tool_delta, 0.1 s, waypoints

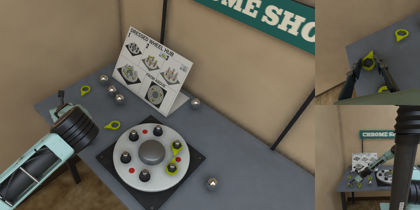R -418 926 779, -40 67 62, 84 0 54, 44. Base. Camera 951, 4 74 67, 100 -6 0

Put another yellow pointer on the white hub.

R514520447490500509490 B499500500
